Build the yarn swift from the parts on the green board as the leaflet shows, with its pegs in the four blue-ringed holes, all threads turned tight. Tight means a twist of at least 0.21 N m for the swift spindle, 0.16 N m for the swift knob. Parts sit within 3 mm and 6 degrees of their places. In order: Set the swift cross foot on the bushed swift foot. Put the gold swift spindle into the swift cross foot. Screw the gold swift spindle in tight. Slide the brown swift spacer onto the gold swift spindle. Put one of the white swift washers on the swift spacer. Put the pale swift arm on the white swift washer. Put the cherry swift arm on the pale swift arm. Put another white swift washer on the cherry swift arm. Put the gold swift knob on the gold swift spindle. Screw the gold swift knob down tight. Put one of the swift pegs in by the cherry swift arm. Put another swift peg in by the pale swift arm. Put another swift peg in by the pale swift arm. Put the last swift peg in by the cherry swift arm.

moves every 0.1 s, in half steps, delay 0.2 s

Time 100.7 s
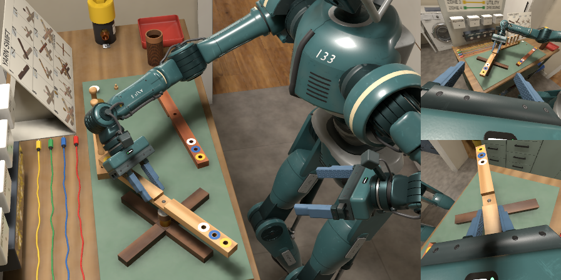C543 R467783497558564449434499425032e483749583 L545727453416539538545511589110e645755453

hold
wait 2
R500508498
R500518498500500498500
R500522500
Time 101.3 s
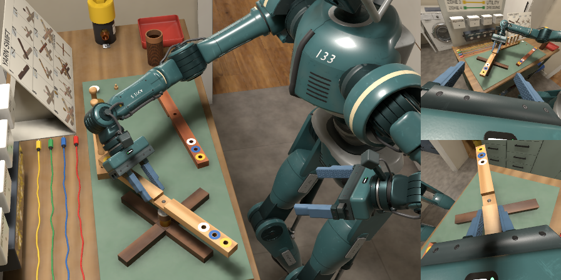C543 R467783497558564449434499425032e483748582 L545727453416539538545511589110e645755453

R500518500
R500514500
R500508500
R500504500
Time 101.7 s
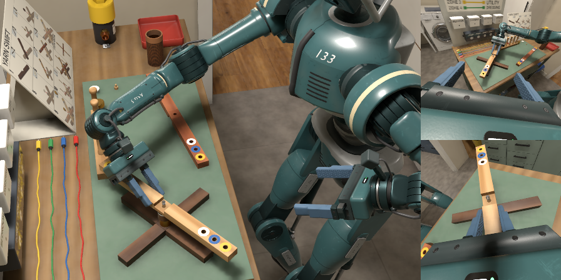C543 R467787497558563449434500425032e484749581 L545727453416539538545511589110e645755453

R500502500500500500510
hold
hold
hold
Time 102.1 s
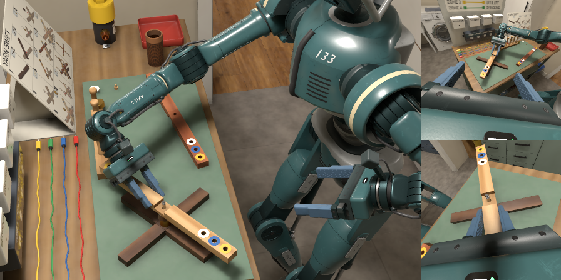C543 R467788497558563449434500425037e484750581 L545727453416539538545511589110e645755453

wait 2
R500480500
R502460500
R500450500
R500456500
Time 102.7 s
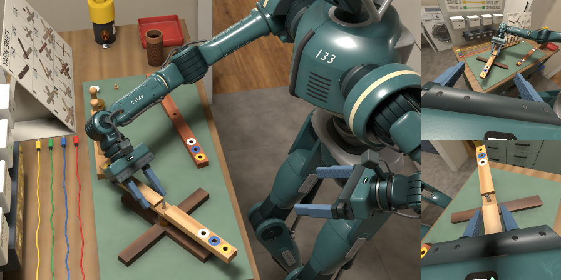C543 R467787497558563449434500425042e484749581 L545727453416539538545511589110e645755453

R500470500
R500482500
R500492500
R500496500
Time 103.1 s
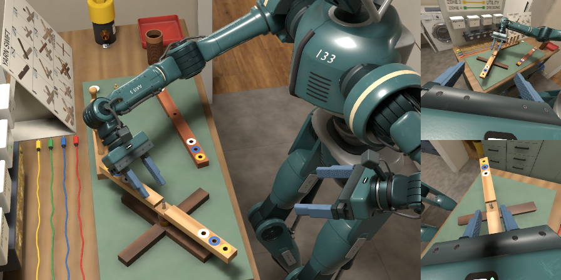C543 R467778497558563449434500425042e483746582 L545727453416539538545511589110e645755453

hold
hold
B499500500
B491496500
B478489500
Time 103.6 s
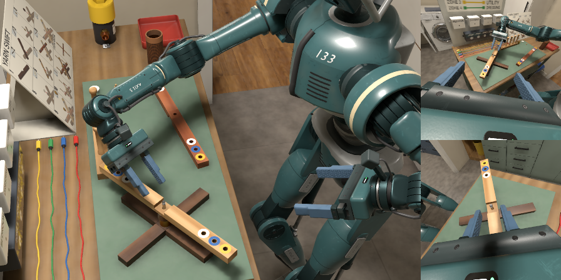C543 R467777497558563449434500425042e482746583 L545727453416539538545511589110e645755453

B465483500
B459480500
B462482500
B473487500
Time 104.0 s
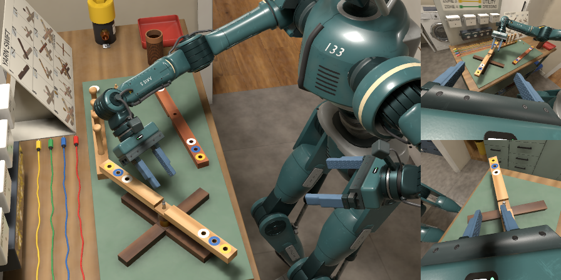C543 R475777505559563449434500425042e488746589 L553727462416539538545511589110e651755460

hold
hold
hold
hold
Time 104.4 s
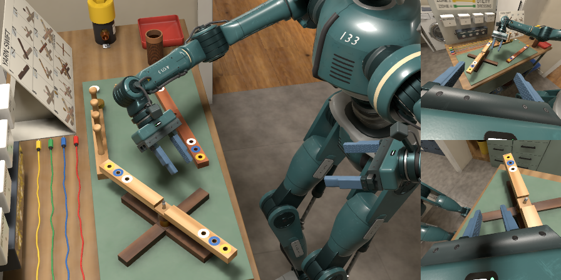C543 R482777514558563449434500425042e497746599 L561727470416539537545512589110e660755470

hold
hold
hold
R496504521502504502504
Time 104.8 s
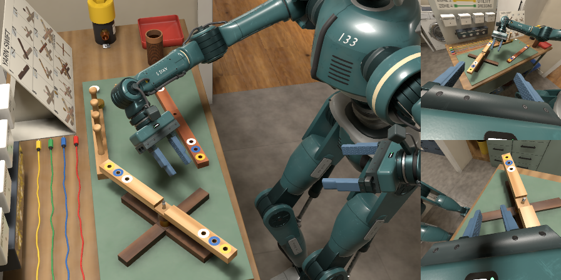C543 R481777513558563449434500425042e497746598 L560727469416539538545511589110e659755469

R495510547502506502500
R488516576504510504500
R486520592506514503500
R485522600507514505500
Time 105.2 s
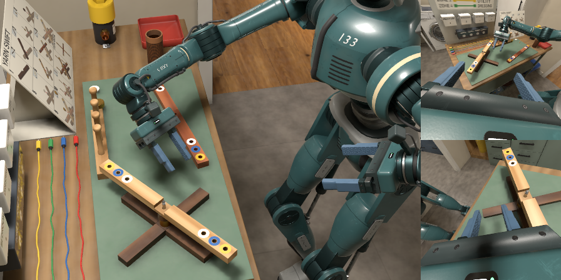C543 R481778519556564448432500427046e496748604 L560727469416539538545511589110e659755469

R485522602507514505500
R485522604509514505500
R485522602509514505500
R485522602508514503500
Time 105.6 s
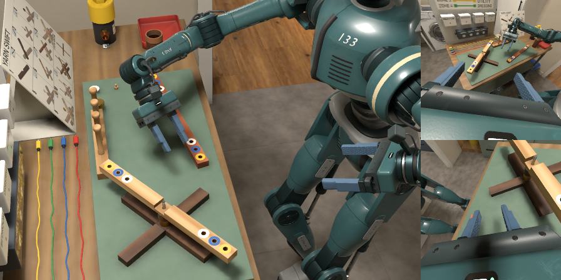C543 R477783540547570446424501435046e496754626 L560727469416539538545511589110e659755469

R485522602506514503500
R485522604507514505500
R485522604509514505500
R485522602509514505500
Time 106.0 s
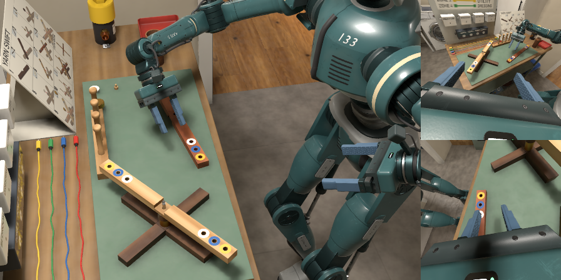C543 R474787562539574445418501443046e500754647 L560727469416539538545511589110e659755469

R483522602507516505500
R485522602507514505500
R486520594506514503500
R490516572506510503500
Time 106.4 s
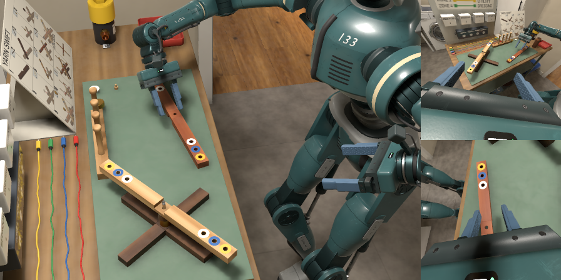C543 R471792585529579446412500453046e508751664 L560727469416539538545511589110e659755469

R493512549504506502500
R495506529502504502500
R498504516
R499502506
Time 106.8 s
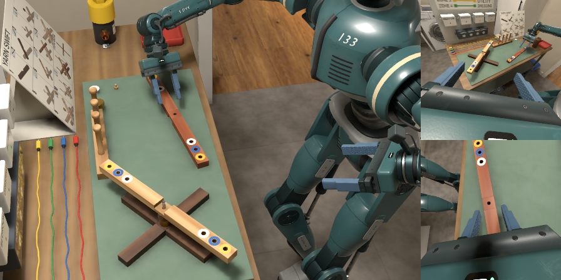C543 R469795599524581447409500459046e514747674 L560727469416539538545511589110e659755469

hold
R500500500
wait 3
R502518500502500500500
R504536502
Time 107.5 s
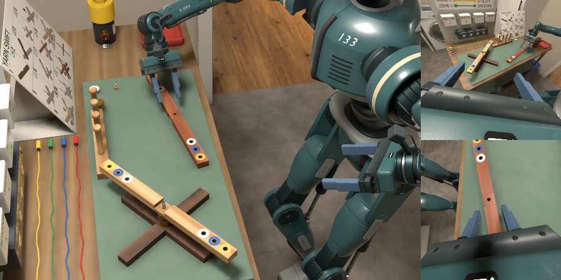C543 R469795600523581447409500460046e515747676 L560727469416539538545511589110e659755469

R504542502502500502500
R500534502
R500524500
R500516500
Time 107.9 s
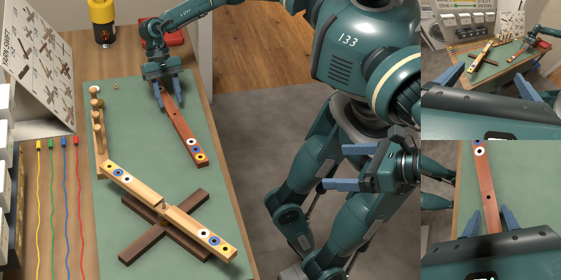C543 R470801600523582448409500459046e515748675 L560727469416539538545511589110e659755469

hold
hold
R500500500500500500460
R500500500500500500460
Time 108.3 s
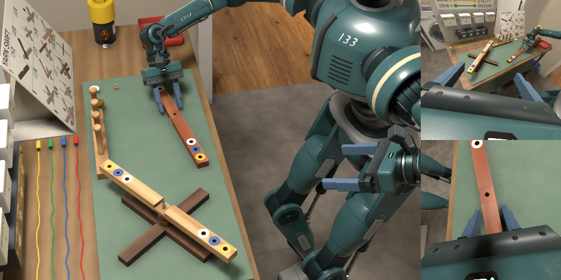C543 R470804600523582448409500459046e515750675 L560727469416539538545511589110e659755469

R500500500500500500460
hold
hold
hold
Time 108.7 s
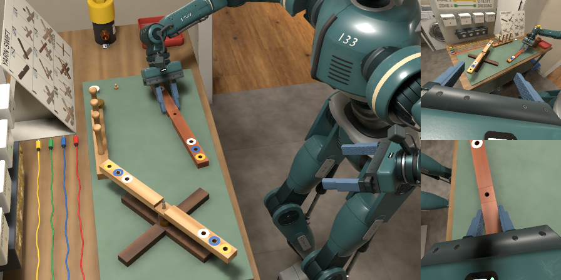C543 R470804600523582448409500459032e515750675 L560727469416539538545511589110e659755469

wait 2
R500482500
R500464500
R500450500
R500446500
R500440498
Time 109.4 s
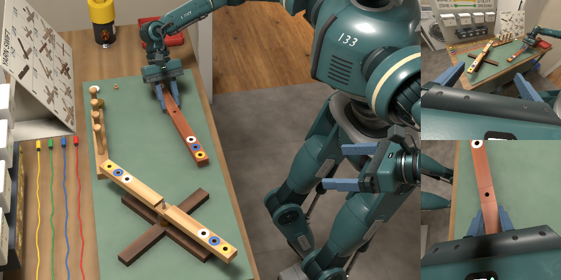C543 R470801600523583448409500459031e515748675 L560727469416539538545511589110e659755469

R501434492500502498500
R505426469500510498500
R505424441500518500500
R509442415498526500500
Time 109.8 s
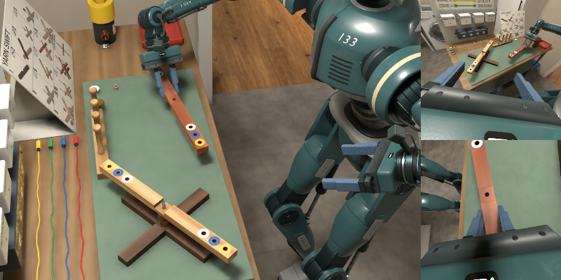C543 R470789600523583448408500460031e514744676 L560727469416539538545511589110e659755469

R509466398498532500500
R510484390498534498500
R510488388498534500500
R510490390498534500500
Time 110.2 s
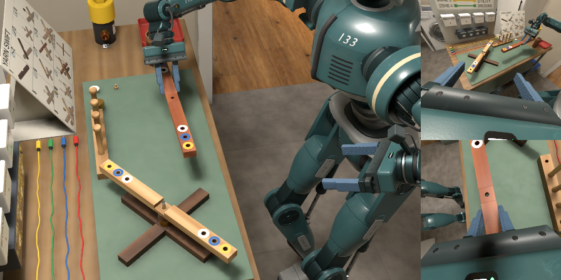C543 R471777583512583445403500477031e510745671 L560727469416539538545511589110e659755469

R512490390498534500500
R510492390498534500500
R510492390498534500500
R510492392498536500500
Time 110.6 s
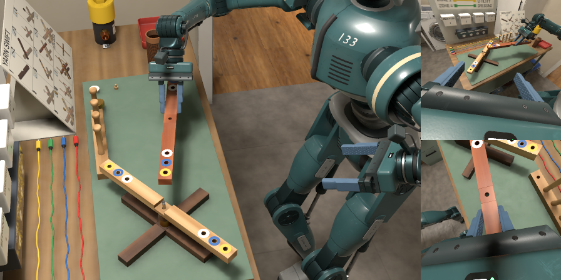C543 R473775560498583444400500503031e502749657 L560727469416539537545511589110e659755469

R510490390498536500500
R510492392498534500500
R510492392498534500500
R510492392498536500500
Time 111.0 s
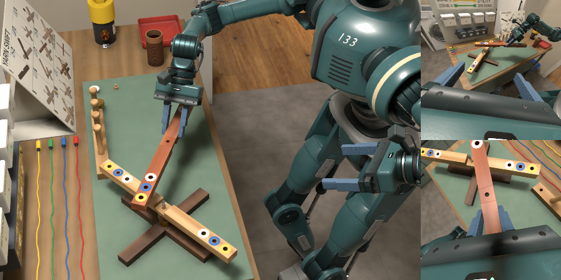C543 R475774537483583446404499529031e496752636 L560727469416539537545511589110e659755469

R510492394498536500500
R511498396498534500500
R508506407500530500500
R505520437500520500500
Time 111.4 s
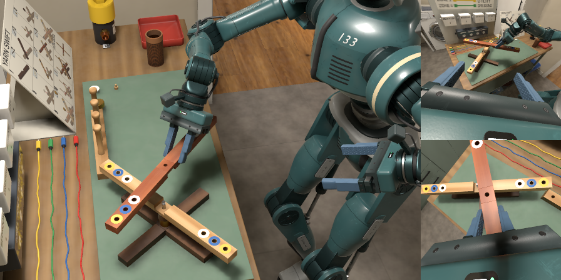C543 R477772514470582452415500553031e495751611 L560727469416539537545511589110e659755469

R501530470500510500500
R499532494
R498520500
R500508502
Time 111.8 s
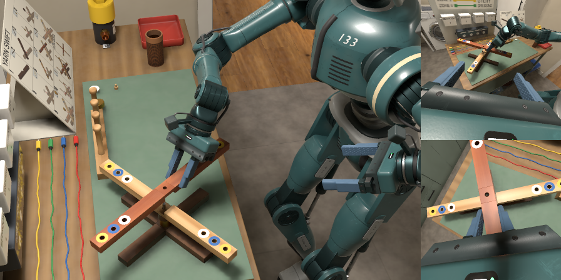C543 R479776499463582457424499565031e500750595 L560727469416539538545511589110e659755469

hold
hold
R500500500498500502500
hold
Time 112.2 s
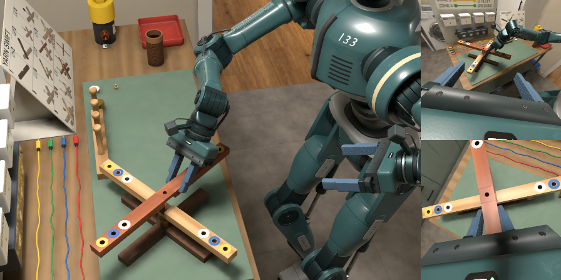C543 R478778499463583457424500565031e500751595 L560727469416539538545511589110e659755469

hold
hold
R496506498502502500500
R492512497
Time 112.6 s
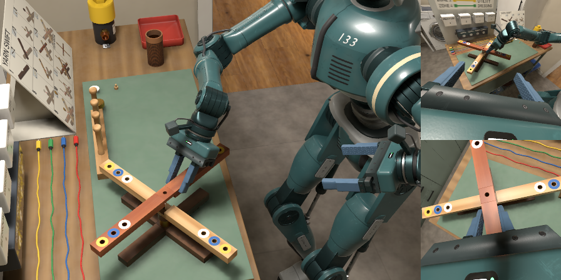C543 R479779499462582457424499565031e500751595 L560727469416539538545511589110e659755469

R494514497502500500500
R498514500
R500510500
R500506500
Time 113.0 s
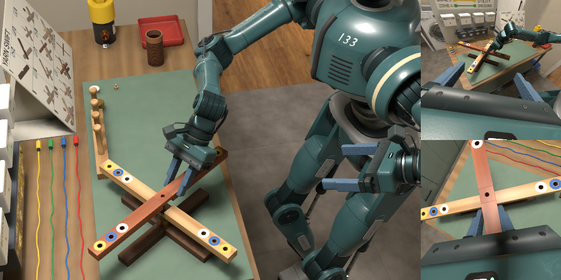C543 R477781499462583459425499566031e500751595 L560727469416539538545511589110e659755469

hold
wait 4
R500502500
R500504502
R500504502
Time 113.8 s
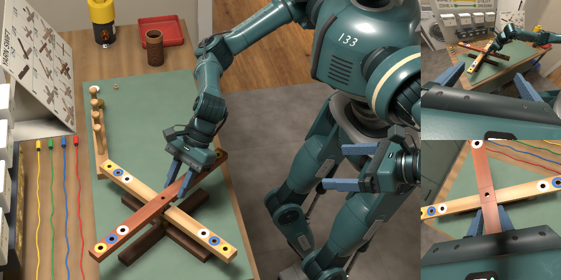C543 R477782499462583459425499566031e501752595 L560727469416539538545511589110e659755469

R500504500
R500506500
R502510500
R500510500
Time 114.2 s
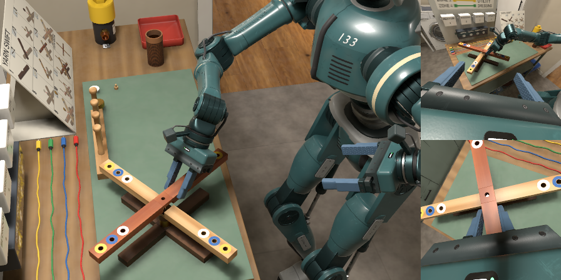C543 R477783499462583459425499566031e501752595 L560727469416539538545511589110e659755469

R500510500
R500506500
hold
hold
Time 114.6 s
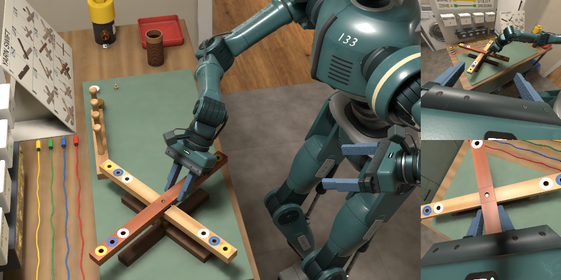C543 R477785499462583458425499566031e501753595 L560727469416539538545511589110e659755469

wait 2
R504504500
R506504501
hold
R502500500500500498500
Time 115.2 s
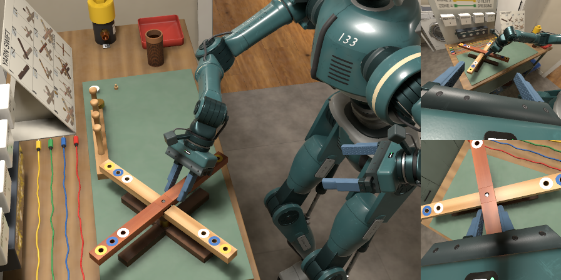C543 R478786499462582458425499566031e501753595 L560727469416539538545511589110e659755469

hold
R500498500
hold
hold
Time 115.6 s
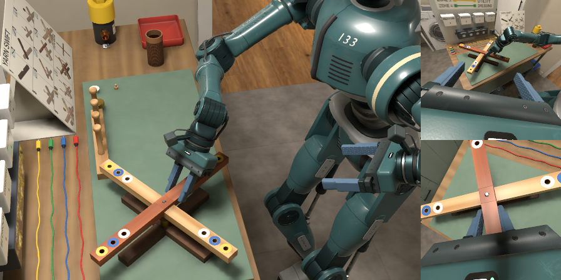C543 R478786499463583459425499566031e501754595 L560727469416539538545511589110e659755469

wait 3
R498498498500500498500
R498496496499500494500
R500494496498500486500
R500492498498498480500
R500494502498498486500
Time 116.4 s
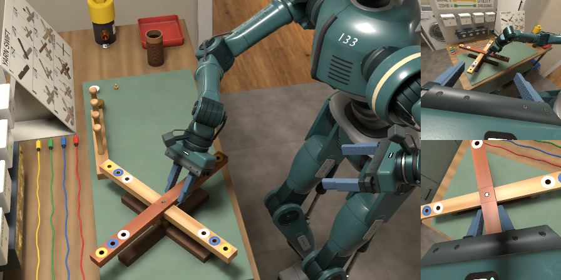C543 R478786499465584459425501566031e501753595 L560727469416539538545511589110e659755469

R498498504
R498502504499502506500
R500508502499502512500
R498512500500500518500
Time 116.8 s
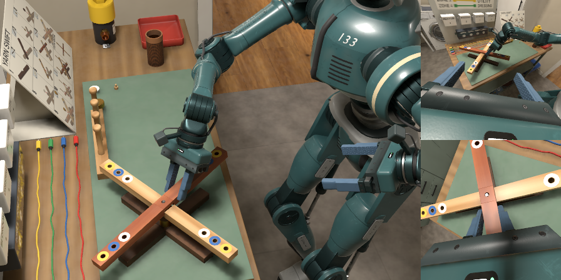C543 R478785499473587458425508565031e501753595 L560727469416539538545511589110e659755469

R498514500500500518500
R500512500501500512500
R500510500
hold
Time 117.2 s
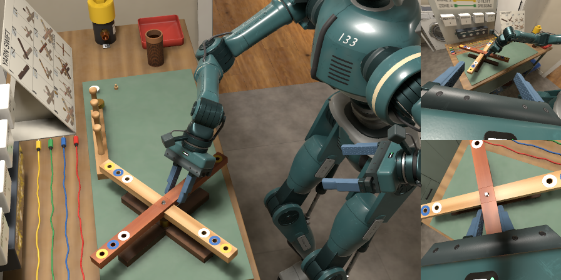C543 R477787499464583458424500566031e501754596 L560727469416539538545511589110e659755469

hold
hold
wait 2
R500500500500500500510
hold
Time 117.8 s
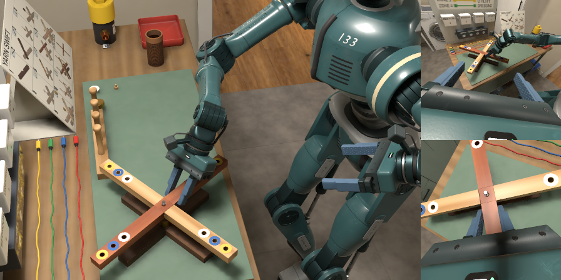C543 R477789499462583459425498566031e502755596 L560727469416539538545511589110e659755469

hold
hold
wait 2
R500478500
R500456500
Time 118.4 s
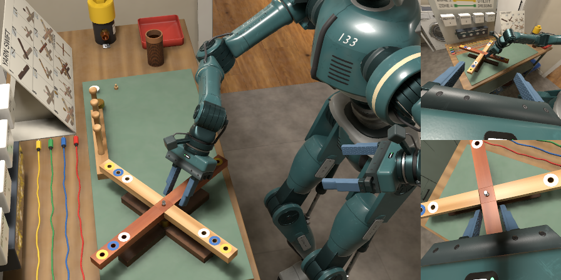C543 R477789499462583459425498566041e502755596 L560727469416539538545511589110e659755469

R500438500
R500432502
R495420513500502502500
R487416528498504502503e485472508
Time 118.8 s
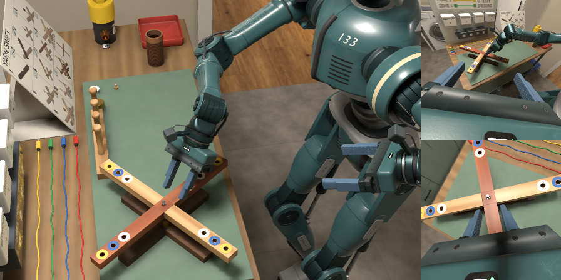C543 R477781499462583458425499566041e500751595 L560727469416539538545511589110e659755469

R468442558496508504500
R451476584497512506500
R442508597497514506500
R444522597497514506500
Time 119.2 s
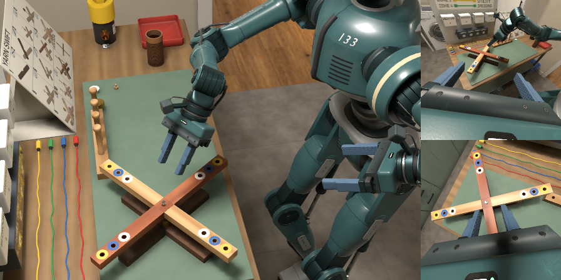C543 R474765505459581458427498568044e497746598 L560727469416539538545511589110e659755469

R444528597497516506500
R444528597495516507500
R444530597495514507500
R444528597497514506500
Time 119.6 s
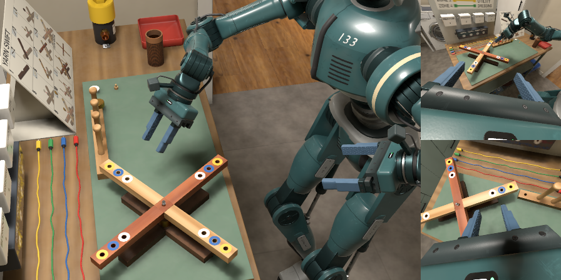C543 R462768526451578461434496575044e494750617 L560727469416539538545511589110e659755469

R444528597497514506500
R444528597495514507500
R445528599495514507500
R444528597497516506500
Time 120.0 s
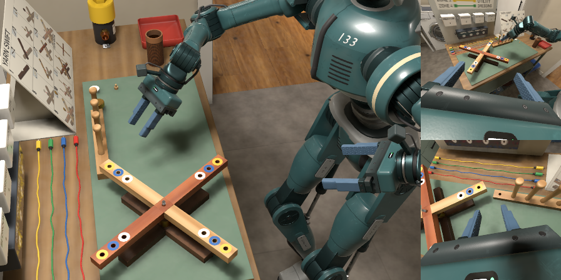C543 R451774547443574464443496582044e497753637 L560727469416539538545511589110e659755469

R444528597497516506500
R445528599497514506500
R445528599495514507500
R444528597495514507500
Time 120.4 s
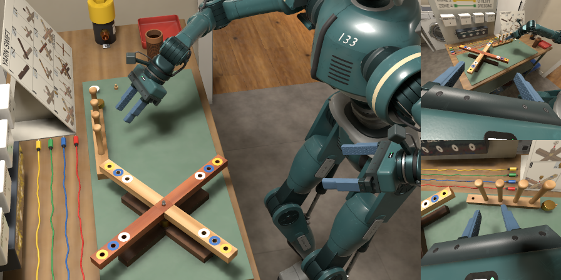C543 R439780568436570469452496588044e502754653 L560727469416539538545511589110e659755469

R444528597497514508500
R447528599497516508500
R445528601495516507500e522486538
R445528599495514507500
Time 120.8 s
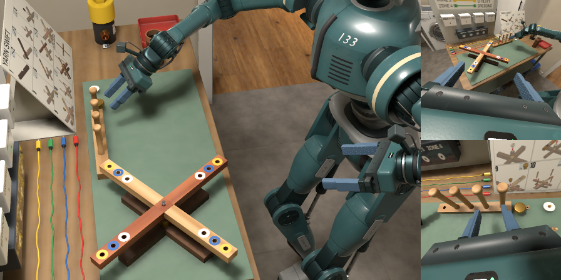C543 R427786588430566473462497592044e508753664 L560727469416539538545511589110e659755469

R445526599497514506500
R450526594497514506500
R460520575497512506500
R472516551498508504500
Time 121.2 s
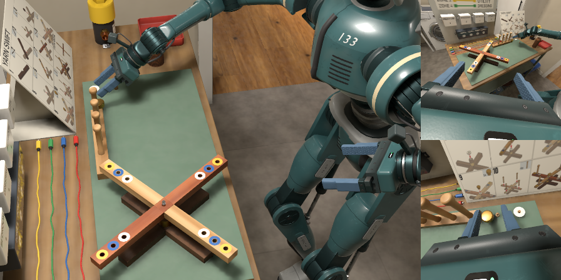C543 R416792610424561479472498596044e513751671 L560727469416539538545511589110e659755469

R481510530498504502500
R490504517
R497500508500502502500
hold
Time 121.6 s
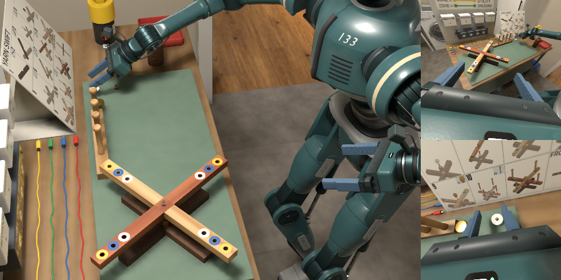C543 R409796622421559483478499597044e514751672 L560727469416539538545511589110e659755469

R500500498
hold
hold
hold
